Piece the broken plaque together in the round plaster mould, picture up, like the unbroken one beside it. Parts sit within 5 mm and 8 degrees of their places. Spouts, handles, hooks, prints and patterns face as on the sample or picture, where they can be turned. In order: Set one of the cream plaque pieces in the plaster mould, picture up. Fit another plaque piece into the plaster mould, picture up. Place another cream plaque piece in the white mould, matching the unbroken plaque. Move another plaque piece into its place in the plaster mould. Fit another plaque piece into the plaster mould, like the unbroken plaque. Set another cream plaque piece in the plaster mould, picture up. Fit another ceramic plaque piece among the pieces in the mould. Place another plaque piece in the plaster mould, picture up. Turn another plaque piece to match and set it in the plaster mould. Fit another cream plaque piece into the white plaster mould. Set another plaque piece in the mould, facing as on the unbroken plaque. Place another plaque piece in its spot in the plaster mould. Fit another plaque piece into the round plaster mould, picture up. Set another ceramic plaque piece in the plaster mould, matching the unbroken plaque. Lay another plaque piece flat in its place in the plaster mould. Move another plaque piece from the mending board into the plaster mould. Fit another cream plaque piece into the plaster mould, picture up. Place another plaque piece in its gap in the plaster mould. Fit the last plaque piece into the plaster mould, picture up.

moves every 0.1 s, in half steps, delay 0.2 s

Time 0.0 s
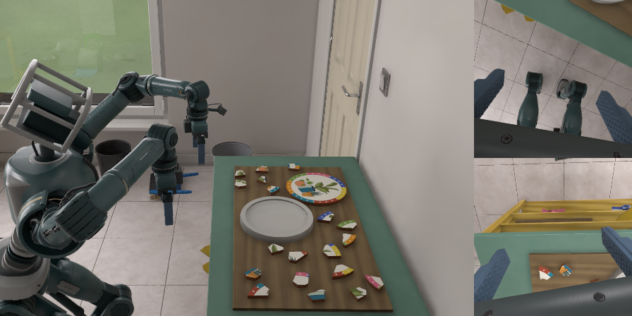C529 R455701531499600500478500597110e421661466 L471705619500600501521501402110e412662664

hold
L497500503
L490500508
L471500526
L448500546
L428500564498500500500
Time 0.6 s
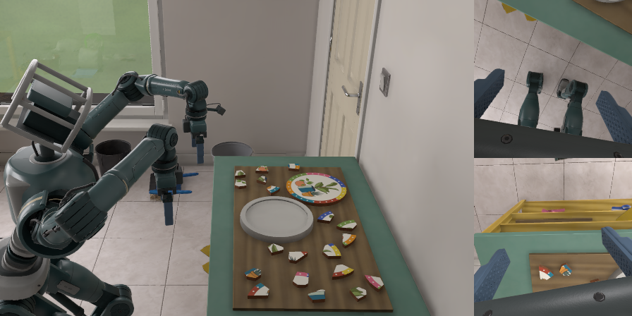C529 R455701531499600500478500597110e421661466 L469705621500600501521501402110e411662666

L416500573e422510579
L413500576e416514573
L410500578e414524569
L410500578e413534564
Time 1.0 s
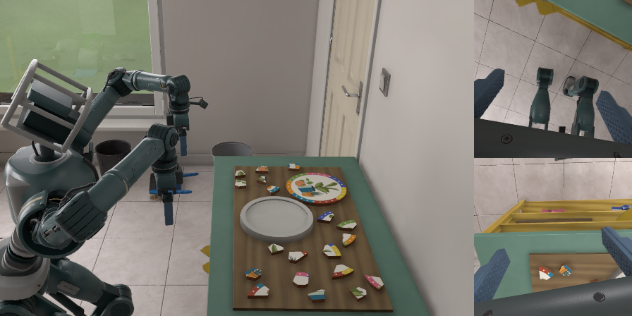C529 R455701531499600500478500597110e421661466 L453705635501600500521500402110e398664681

L412500578e413540558
L417500573e419544547
L426502565e428544537
L444502549
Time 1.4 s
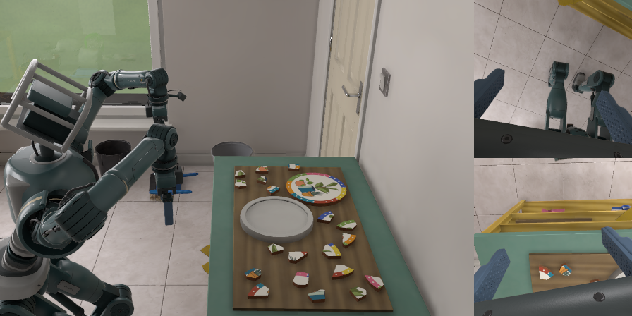C529 R455701531499600500478500597110e421661466 L434705652501600499521499402110e378671695

L467500529
L485498513
hold
hold
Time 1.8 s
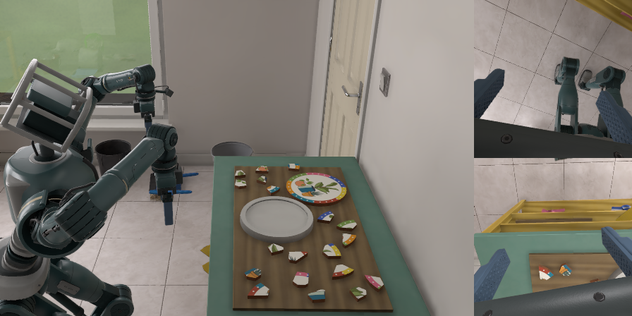C529 R455701531499600500478500597110e421661466 L424705661500600500521500402110e366679701

hold
R500496500 L502496500
R500486500e500486500 L500486500e500484500
R500472500e500470500 L500472500e500470500
R500460500e500460500 L500460500e500460500
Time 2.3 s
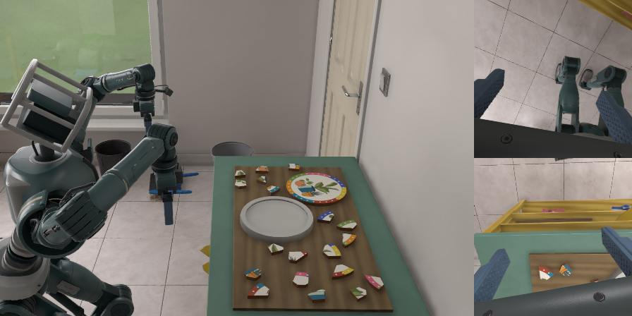C529 R455700531499600500478500597110e421661466 L423705661500600500521500402110e366679701

R500452500e500458502 L500452500e500456498
R500452500e500458502 L500452500e502456498
R500456500e500458500 L500456500e502458498
R500458500e500458500 L500460500e500458500
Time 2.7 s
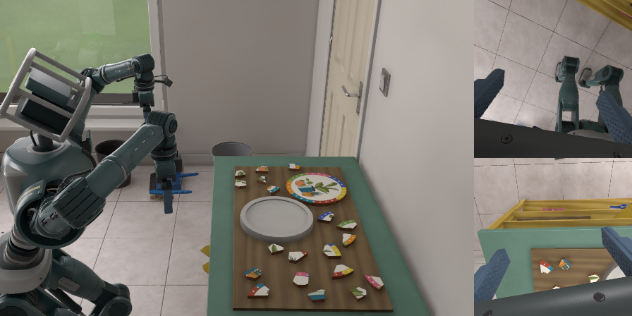C529 R455691531499600500478500597110e421653466 L423695661500600500521500402110e366671701

R500458500e500458500 L500458500e500458500
R500460500e500460500 L500460500e500460500
R500462500e500462500 L500462500e500460500
R500462500e500462500 L500462500e500462500
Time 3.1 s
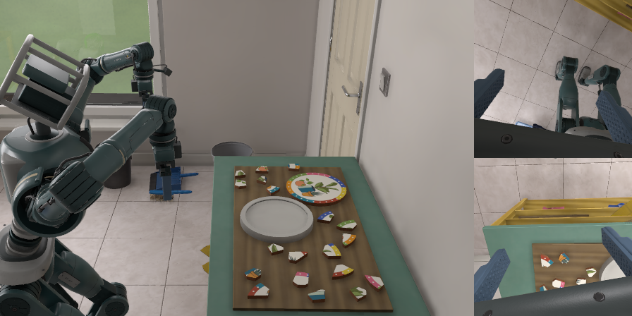C529 R455681531499600500478500597110e421644466 L423685661500600500521500402110e366661701

R500462500e500462500 L500460500e500462500
R500462500e500462500 L500462500e500462500
R500466500e500462498 L500468500e500464502
R500476500e501464496 L500476500e497468503
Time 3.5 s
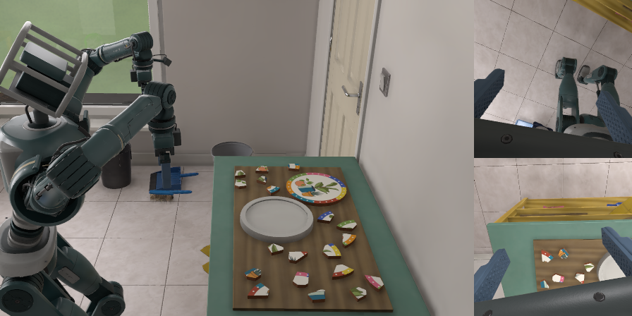C529 R455672531499600500478500597110e421635466 L423677661500600500521500402110e366652701

R500490500 Le498482502
L500498500
hold
hold
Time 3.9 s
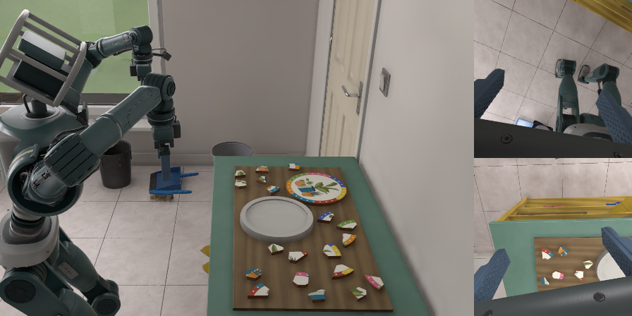C529 R455668531499600500478500597110e421628466 L423673661500600500521500402110e366646701

L500498500
hold
B505502506
B514506518
B525511532
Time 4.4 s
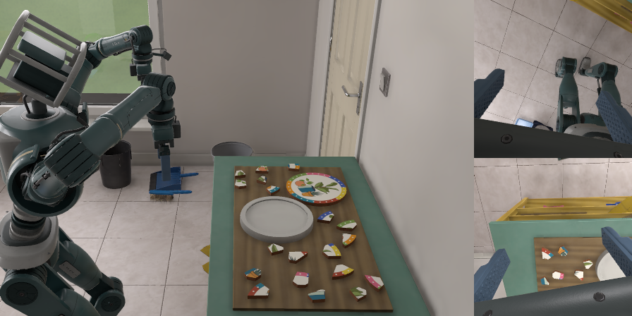C529 R455668531499600500478500597110e421628466 L423673661500600500521500402110e366646701

B534516545
B542520555
B548523563
B552525569
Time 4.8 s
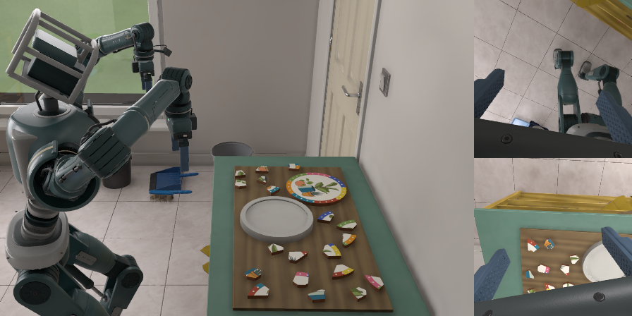C529 R467668546499600500469499595110e439628478 L423672673500600500530500405110e363646708

B554527572
B554527572
B552526569
B548524565
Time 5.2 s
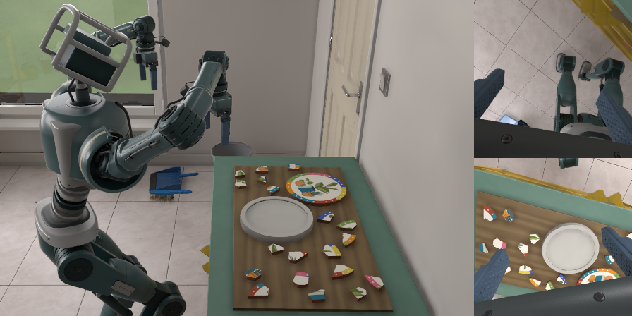C529 R489668586499600500450500587110e475628514 L420672701500600500549500413110e353646722

B542520556
B534516546
B525512534
B516507520
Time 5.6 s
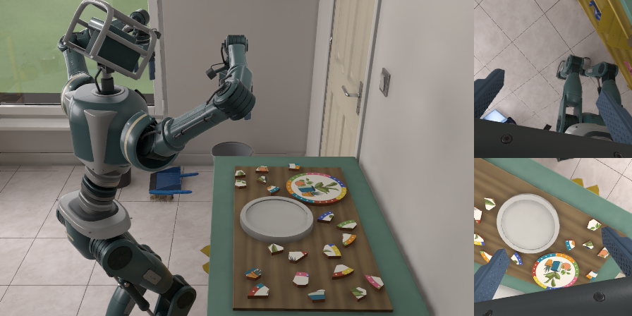C529 R501668627499600499434500575110e502628554 L411673726500600500565500424110e341646733

B506502508
hold
hold
hold
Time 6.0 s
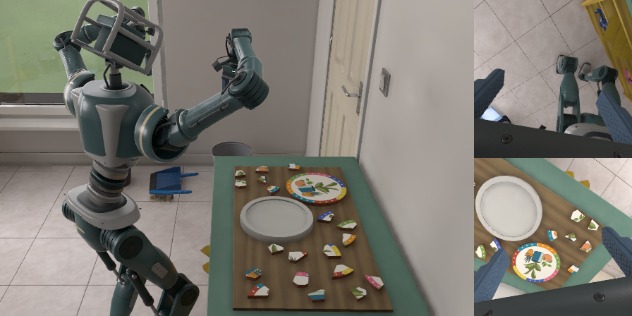C529 R503668643499600499429500570110e510628569 L406673735500600500571500429110e336646737

hold
hold
hold
E497500
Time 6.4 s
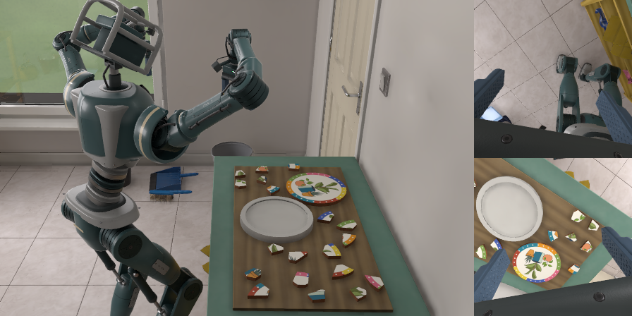C529 R503668642499600500429500570110e510628568 L406673734500600500571500429110e336646737

E481503
E453507
E419512
E389517
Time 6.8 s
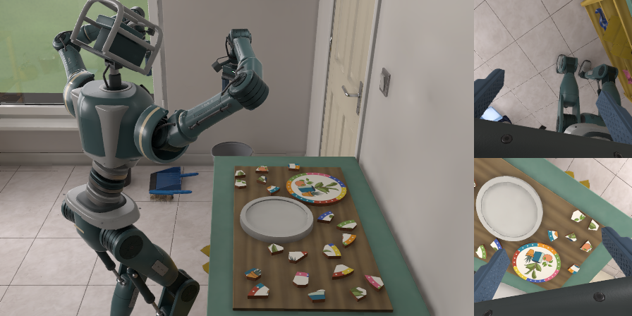C529 R503668642499600500429500570110e510628568 L406672734500600500571500429110e336646737

E369520
E362521
E369520
E389517
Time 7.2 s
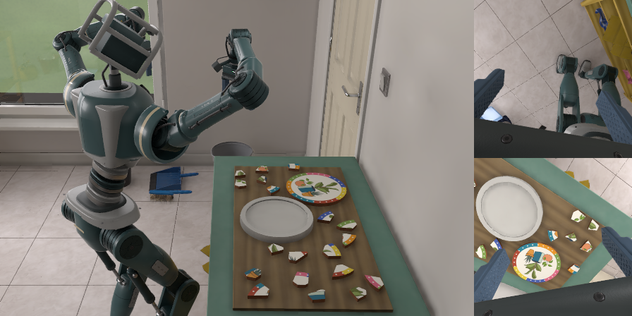C529 R503668642499600500429500570110e510628568 L406672734500600500571500429110e336646737

E421512
hold
hold
hold
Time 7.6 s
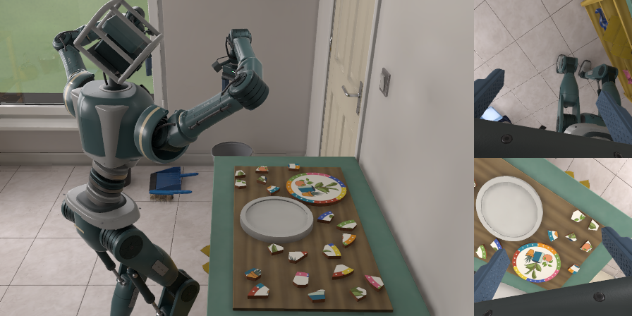C529 R503668642499600500429500570110e510628568 L406672734500600500571500429110e336646737

hold
hold
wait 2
R502504510498506500500
R508510525499514502500
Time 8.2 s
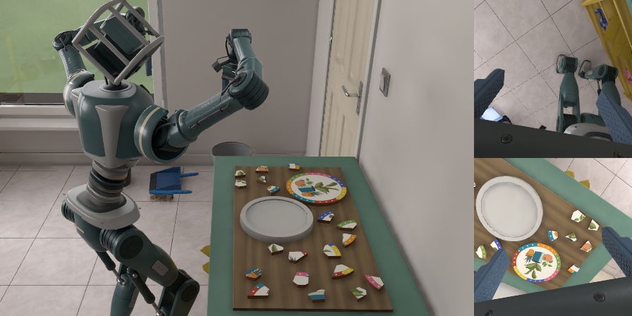C529 R503668642499600500429500570110e510628568 L406672734500600500571500429110e336646737

R519526557495532505500
R529544592494552510500e505478591
R535566617493566512500e508488615
R540584630495574513500e523522626
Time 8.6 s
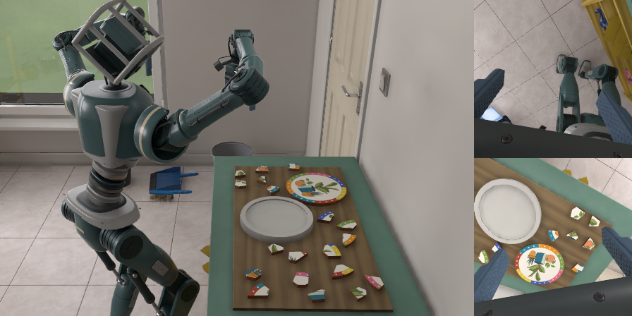C529 R505671648497600498438500579110e511626575 L406672734500600500571500429110e336646737

R543592634498576517500
R543590632500576516500
R538574621501570514500
R531556606505560511500
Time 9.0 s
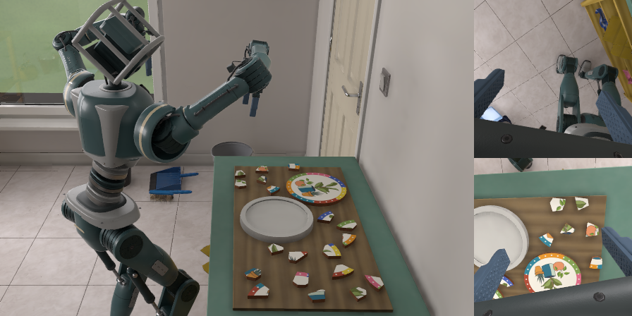C529 R513687676484599498487500599110e514630602 L406672734500600500571500429110e336646737

R522534571506542507500
R513516538503522503500
R506504515502508501500
R501500504
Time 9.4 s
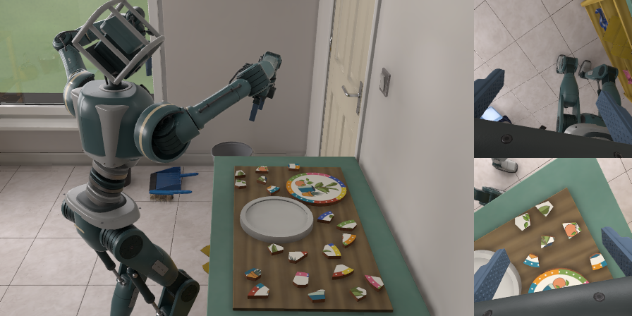C529 R520700697476597507530501595110e514640621 L406673734500600500571500429110e336646737

hold
hold
hold
hold
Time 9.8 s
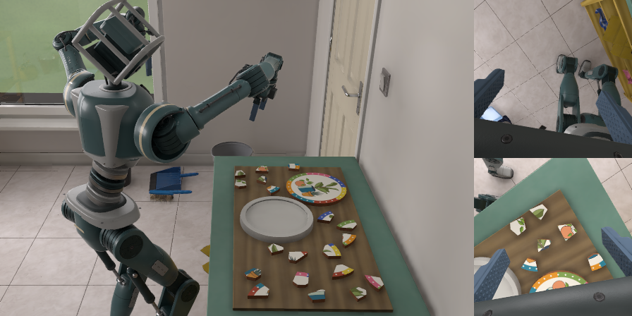C529 R521701699476597509534500594110e514641622 L406672734500600500571500429110e336646737

R504500493500496498500
R513500478499488496500
R531500450498470492500e517506465
R548500421497452488500e522504446
R561500398497440486500e525500429
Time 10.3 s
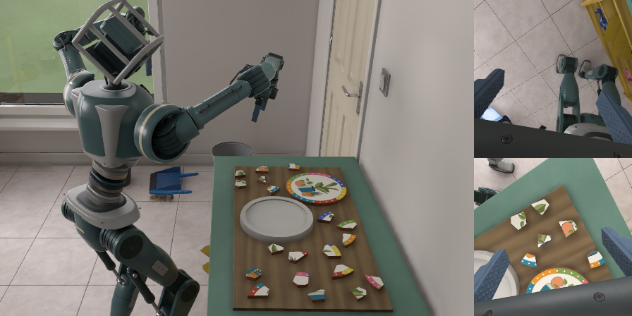C529 R523701696477597507527500596110e515641621 L406673734500600500571500429110e336646737

R567498388498434484500e521496415
R568500386502432483500e519500403
R568500386502430483500e513506396
R562500395505436487500e512522401
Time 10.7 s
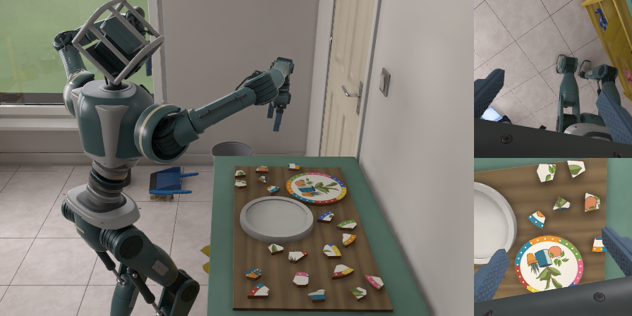C529 R537701673488599498480499598110e520641606 L406672734500600500571500429110e336646737

R553500410506444488500e509532408
R535500439502464491500e504526439
R518500469501482496500
R506500490
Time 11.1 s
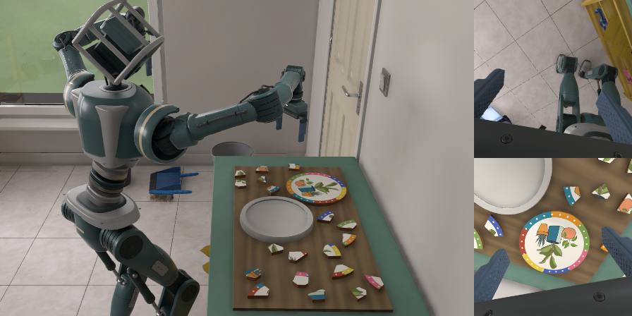C529 R549701652499600500440499580110e523645583 L406672734500600500571500429110e336646737

R502500500500498500500
hold
hold
R502500491498506500500
R502500475499514502500
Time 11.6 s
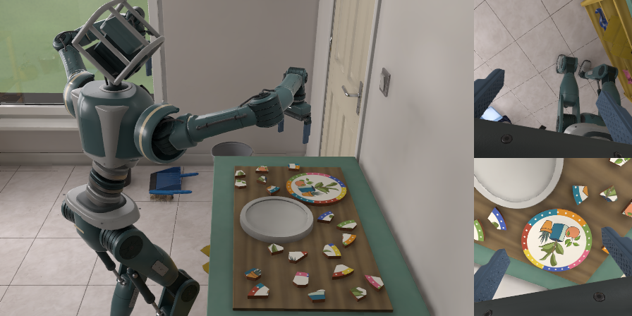C529 R551701649500600500435500576110e523647579 L406672734500600500571500429110e336646737

R507500443497532505500
R512500411496550509500
R516500390496564511500
R519500377495572513500e479530417
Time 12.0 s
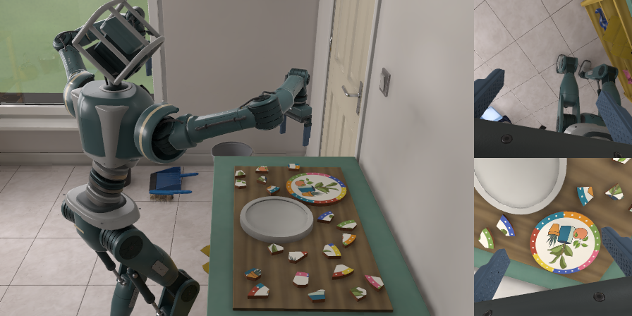C529 R552701643498600499446500584110e522648575 L406673734500600500571500429110e336646737

R517502371497574515500e474540416
R517504369499574515500e471550418
R517516371501574514500e468564425
R518528373501572514500
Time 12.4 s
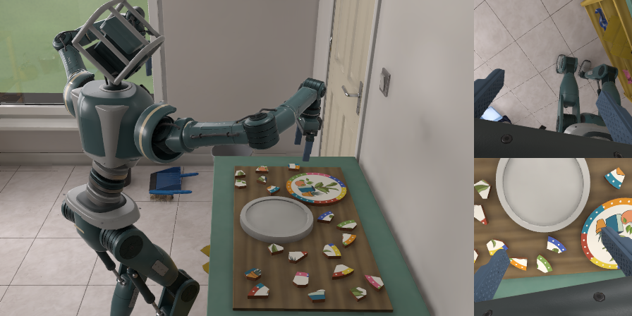C529 R555701617488599500496499600110e518656557 L406672734500600500571500429110e336646737

R518540383503566512500
R516548400504558509500
R509538432501538506500
R504522464500518502500
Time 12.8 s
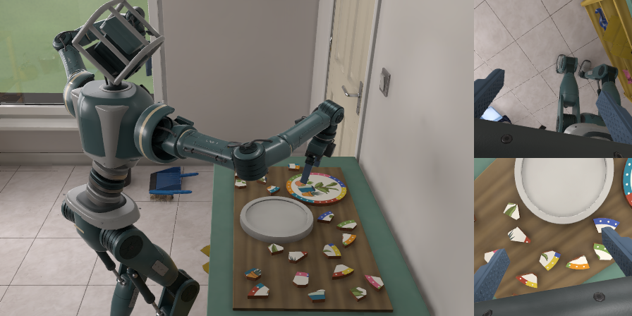C529 R559706589480597512548499588110e510670541 L406672734500600500571500429110e336646737

R503508487500508500500
R501502498
hold
hold
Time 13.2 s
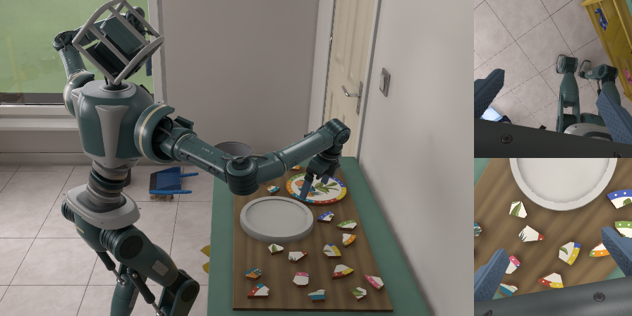C529 R561712579480596517565500576110e506676537 L406672734500600500571500429110e336646737

R503500493498502499500
R508500482495508495500
R521500458489520488500
R533498437484530483500
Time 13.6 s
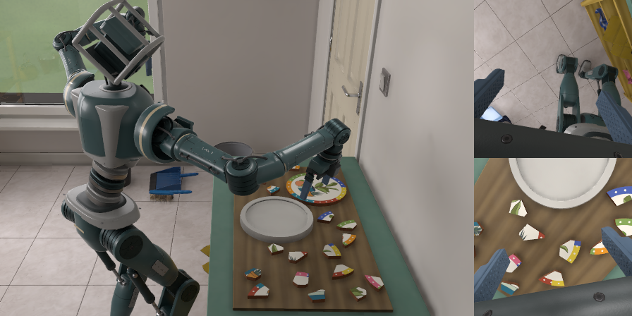C529 R561712578481597516566500575110e506676537 L406672734500600500571500429110e336646737

R537500428479536482500
R535500430478536485500
R526500451483526490500
R513500475490514494500
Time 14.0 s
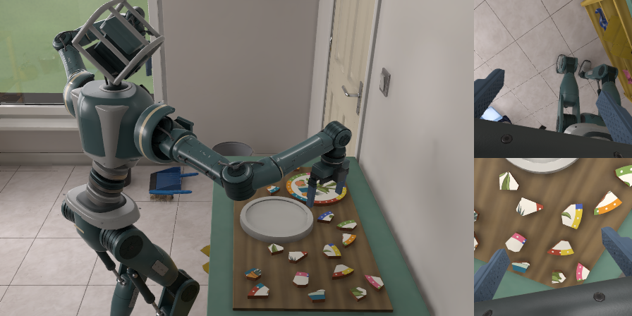C529 R568712565495600506581500558110e504679535 L406672734500600500571500429110e336646737

R504500489
hold
R500500500
hold
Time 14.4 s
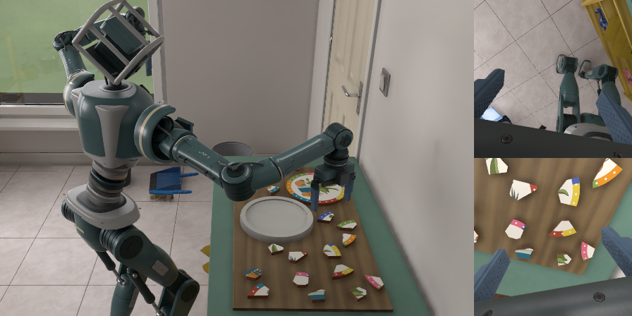C529 R571712559500600500587500550110e503679535 L406672734500600500571500429110e336646737

R500500502500500500460
R502502500500506500460
R503508497500516500460
R508524490500538500466
R513540485500560498500
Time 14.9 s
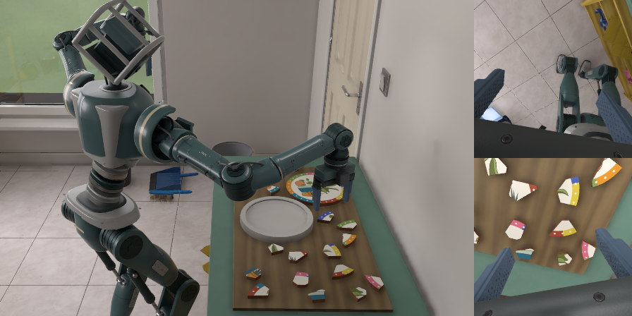C529 R571713559500600500588500547092e504679535 L406672734500600500571500429110e336646737

R516562480500574498500
R517580478500584500500
R520594479502586500500
R520600479500588498500
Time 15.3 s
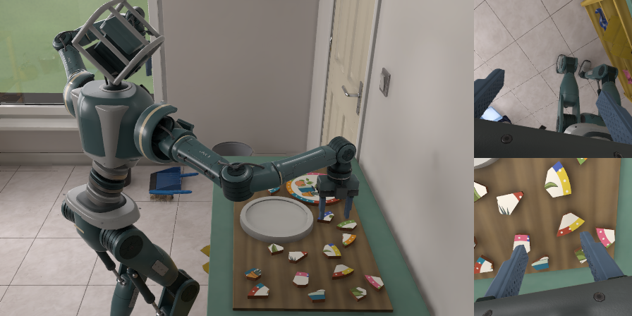C529 R574724556500600500600500501063e503679534 L406672734500600500571500429110e336646737

R519596477500588498500
R520584479500586498500
R518568479500580498500
R514548482500568498500
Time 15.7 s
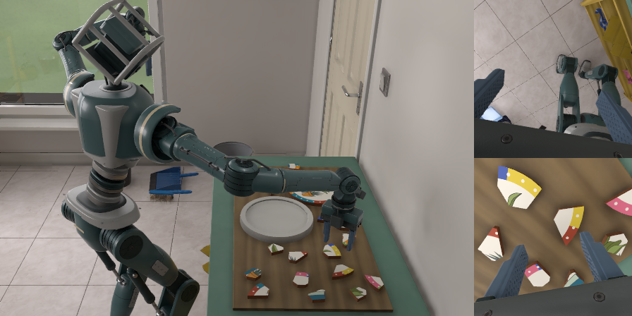C529 R578745551499600500579501438063e505677536 L406672734500600500571500429110e336646737

R510526490501546498500
R505512495501524498500
hold
R502500500500502500500
